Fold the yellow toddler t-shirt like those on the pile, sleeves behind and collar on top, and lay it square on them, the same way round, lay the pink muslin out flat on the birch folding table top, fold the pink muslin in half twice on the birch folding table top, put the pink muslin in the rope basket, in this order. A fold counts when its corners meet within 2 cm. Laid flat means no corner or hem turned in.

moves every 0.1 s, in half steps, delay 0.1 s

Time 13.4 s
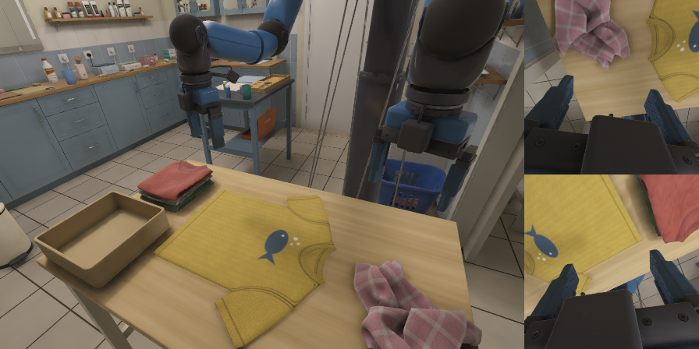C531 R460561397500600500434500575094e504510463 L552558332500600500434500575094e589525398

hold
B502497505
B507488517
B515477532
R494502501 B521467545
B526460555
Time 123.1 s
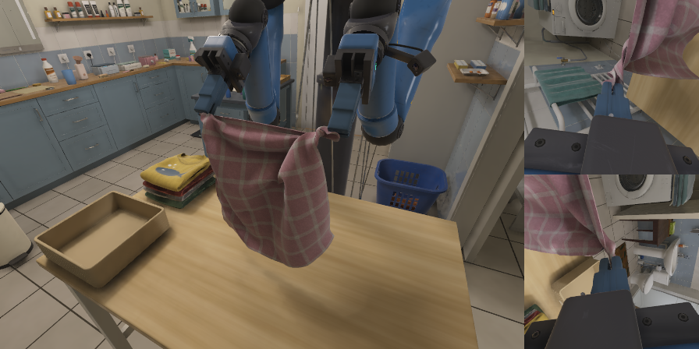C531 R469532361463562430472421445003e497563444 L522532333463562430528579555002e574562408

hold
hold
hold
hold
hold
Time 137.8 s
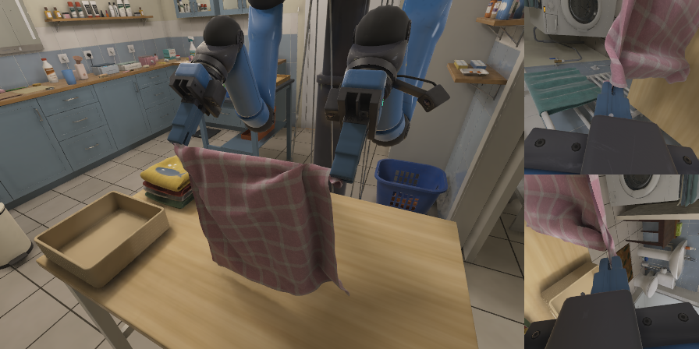C531 R458541351465564432471423443003e492563443 L521541319464564433530576557002e575560404

hold
hold
hold
hold
hold
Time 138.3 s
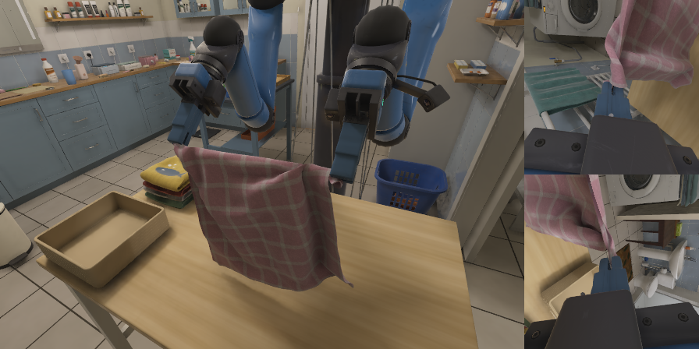C531 R458541351465564432471423443003e492563443 L521541318464564433530576557002e575560404

hold
hold
hold
hold
hold
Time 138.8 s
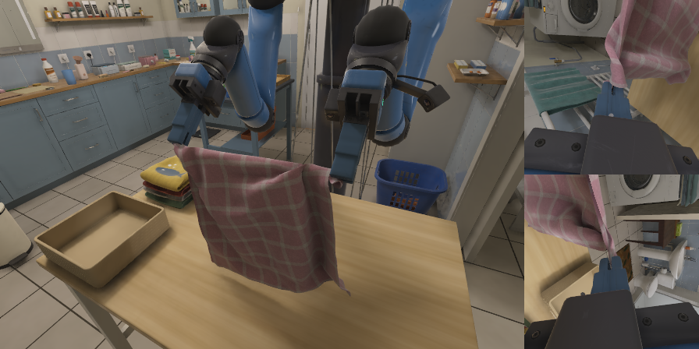C531 R458541351465564432471423443003e492563443 L521542318464564433530576557002e575560404

hold
hold
hold
hold
hold
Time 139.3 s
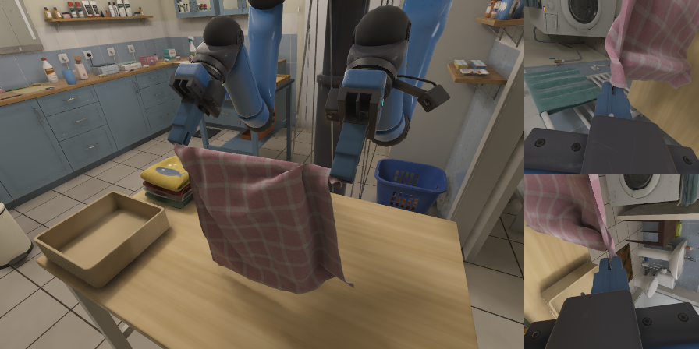C531 R458541351465564432471423443003e492563443 L521542318464564433530576557002e575560404

hold
hold
hold
hold
hold
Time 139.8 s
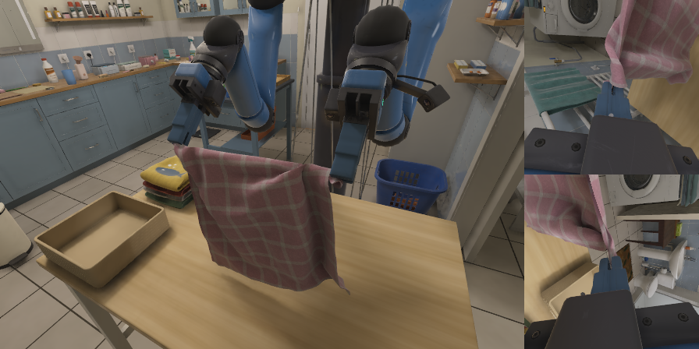C531 R458541351465564432471423443003e492563443 L521541318464564433530576557002e575560404

hold
hold
hold
hold
hold
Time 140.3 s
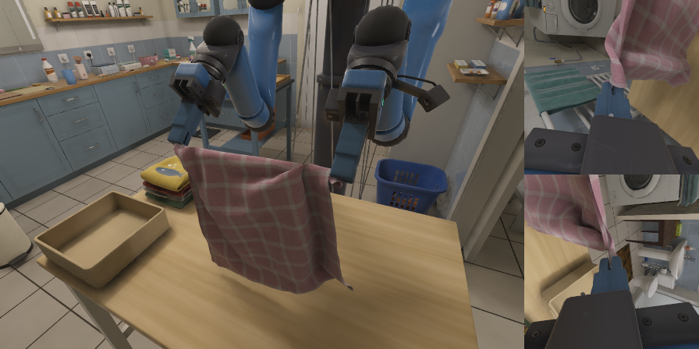C531 R458541351465564432471423443003e492563443 L521541318464564433530576557002e575560404

hold
R504510515502502500500 L509510513
R513520530 L517520528500498498500
R523532543504502498500 L523530543502498496500
R530540554504502498500 L528540554504500496500
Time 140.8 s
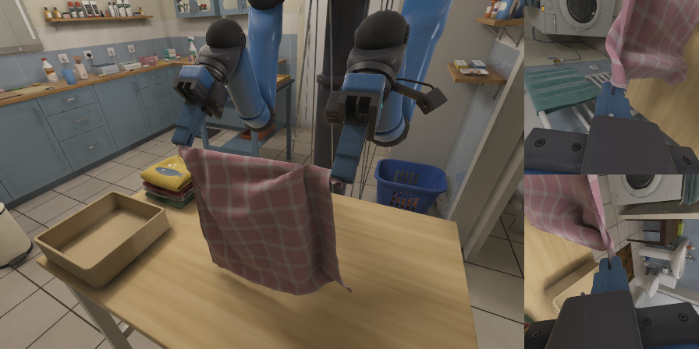C531 R459543354465565432470424442003e493564446 L522544321464565433530576557002e577562406

R530548556504502498500 L530548556504500498500
R528552554 L528552552504498498500
R526556549504500498500 L526556549
R524558549 L527558547502500498500
R522558549 L527560547
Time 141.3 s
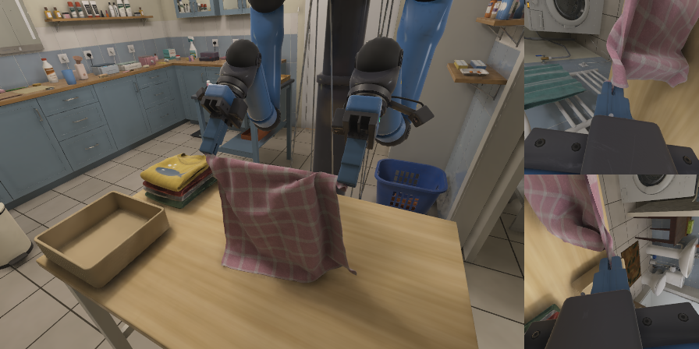C531 R467556368466568435469426440003e499570464 L529556335466568435531574560002e587569421

R525560547502500498500 L527560547502500498500
R525560547 L527560547
R525560547502502500500 L527560545
R525560547 L525560545
R523560547 L525560545
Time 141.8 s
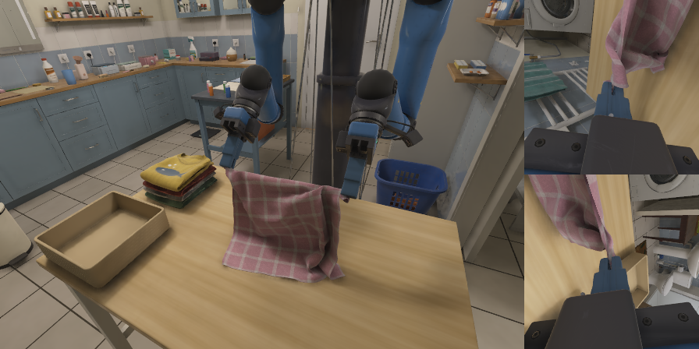C531 R474572380466569436468428439003e503572486 L536572348466569436532573561002e600572438

R523560547 L525560545500500498500
R523560545 L527560545
R523560545 L525560545
R523562547 L525562545
R523562547 L527562545
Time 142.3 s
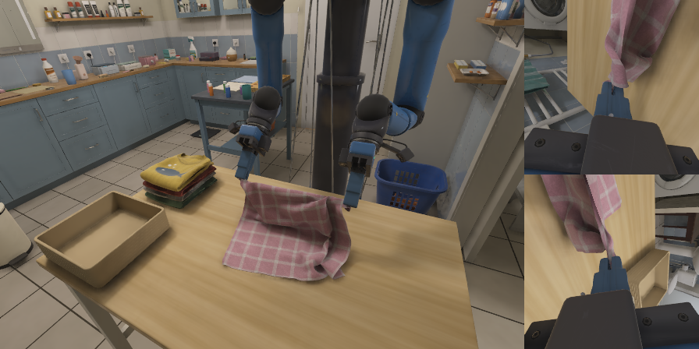C531 R480588392466569436468428439003e504568507 L542588360466569436533572561002e614570453

R525560547 L527560545
R525560547 L525560545
R523562547498498502500 L525560545498500502500
R524556549 L526556549
R526548551498500502500 L528548552498500502500
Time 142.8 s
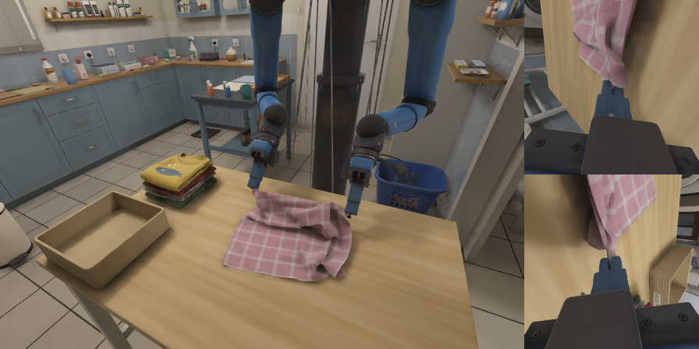C531 R486604404466569436468427439003e499563522 L548604372466569436532573561002e628565463

R523534545 L525536543496500502500
R516522536498500500500 L520524535
R508512521 L512510520
L505504507
hold
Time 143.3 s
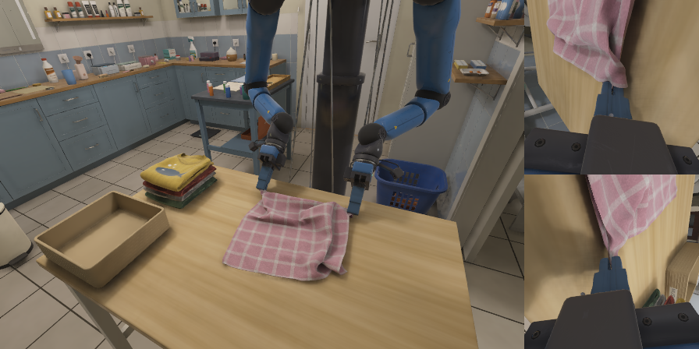C531 R491612414466567434469426441003e488558528 L553612381465567434531574559002e639560465

hold
hold
L502500502500500500518
hold
hold
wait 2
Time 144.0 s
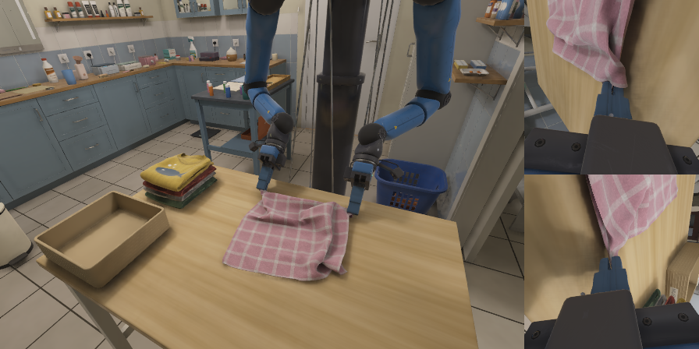C531 R491612414466567434469426441003e488558528 L553612382465567434531574559006e639560465

hold
hold
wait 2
L512494516502500498500
L523484527506498497500
L522466517514496498500
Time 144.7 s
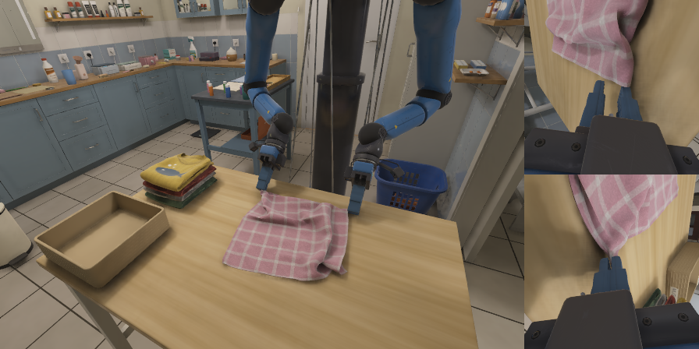C531 R491612414466567434469426441003e488558528 L554612383466568435532574560020e640559465

L514452498521492496500
L506446485525490495500
L497446475527490495500
L492454469527490495500
L486462462525488495500
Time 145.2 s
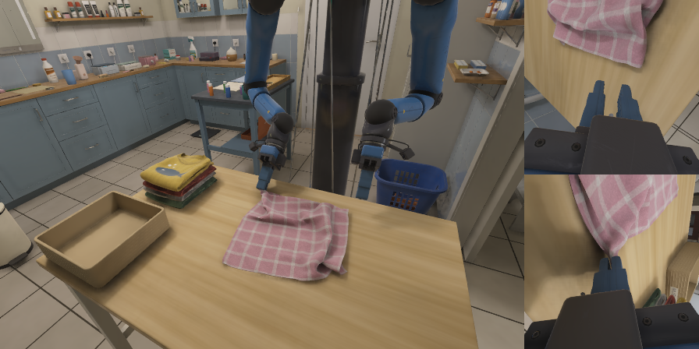C531 R491612414466567434469426441003e488558528 L558600382473580447529560575020e632562468

L481464453523486495500
L478468447521486494500
L473472442521486494500
L467474436523486495500
L462478427523486495500
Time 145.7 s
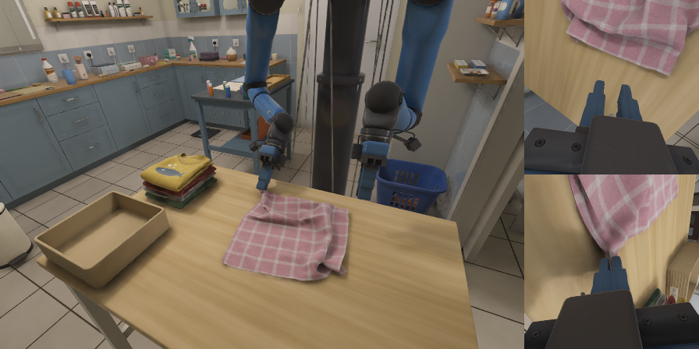C531 R491612414466567434469426441003e488558528 L552590370482591463521541589020e608571448

L461484423521486496500
L467490436517490496500
L475494453512494497500
L487498474506496499500
L497498494
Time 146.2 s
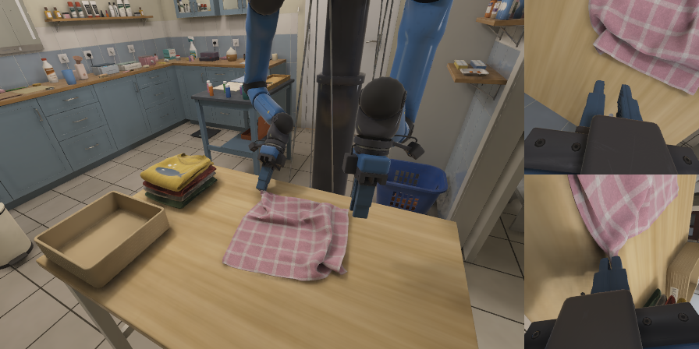C531 R491612414466567434469426441003e488558528 L543587352489597478513523596020e589569422

hold
hold
hold
L499502494500508500506
L499506488500516498500
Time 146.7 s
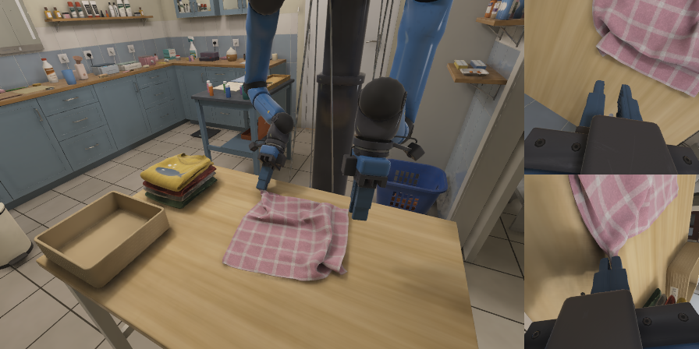C531 R491612414466567434469426441003e488558528 L543587351489597479512523597020e589569421

L500508484501522494500
L498508482503528492500
L498510480503532492500
L498510480501534494500
L498512482501532494500
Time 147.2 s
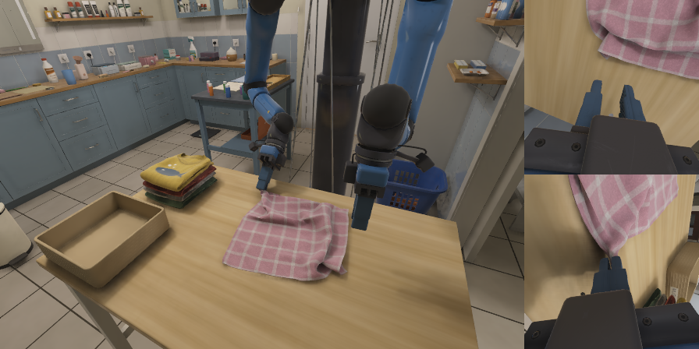C531 R491612414466567434469426441003e488558528 L542589346490598483535520592026e587568416

L498512482501532492500
L498512484501532492500
L498512486503532494500
L499514488503532494500
L499514488501532492500
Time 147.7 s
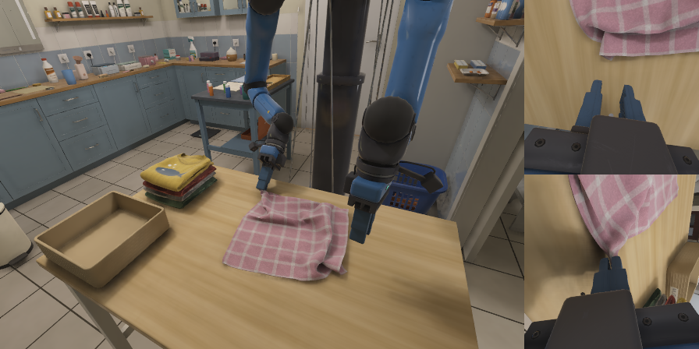C531 R491612414466567434469426441003e488558528 L542592341491599488563515576026e585566412

L499514490501532492500
L499514492501534494500
L501516494501532494500
L500516496503532492500
L498514498503532494500
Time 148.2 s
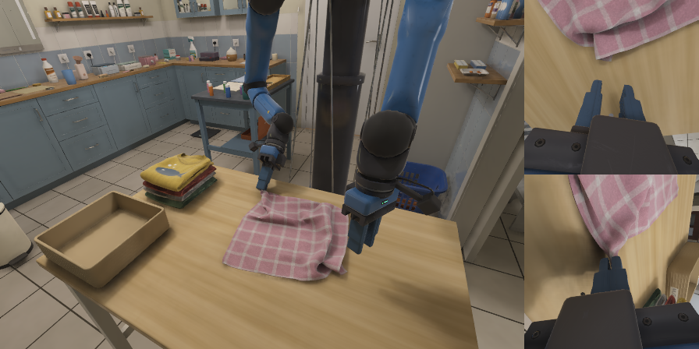C531 R491612414466567434469426441003e488558528 L542597339495599491584509553026e584565409

L498514498502532496500
L498516500502534496500
L498516502502534496500
L498516502504532496500
L498518502504532498500
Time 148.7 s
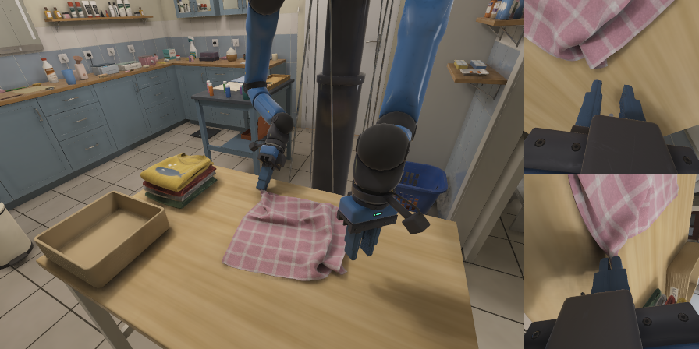C531 R491612414466567434469426441003e488558528 L541601339497600495597504524026e582564407

L496520502502532498500
L496524502502532496500
L496528502502534496500
L498532502502532498500
L496532502502526498500
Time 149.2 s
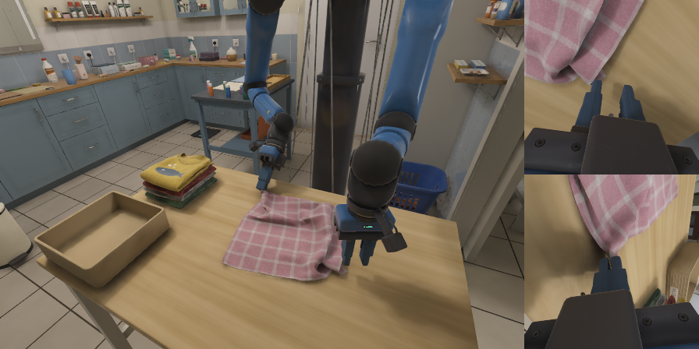C531 R491612414466567434469426441003e488558528 L540608339499600499600501492026e582563407

L496530502500518500500
L498518500500510500500
L500506500500502500500
hold
hold
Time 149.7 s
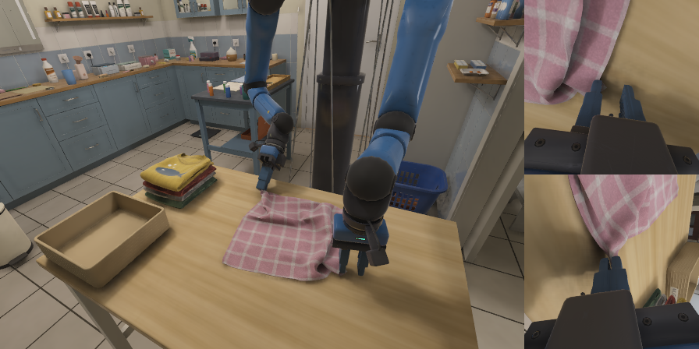C531 R491612414466567434469426441003e488558528 L540614339500600500598500478026e581563407

L494500503
L485502504
L486502502
L492504501
L496510502
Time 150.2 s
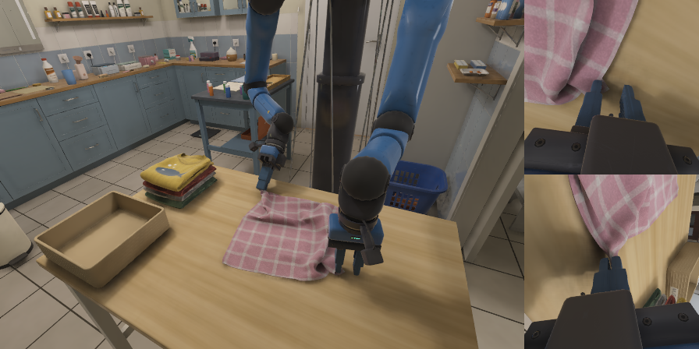C531 R491612414466567434469426441003e488558528 L537614339500600500598500478026e580563406

L498514502
hold
L502506502
hold
hold
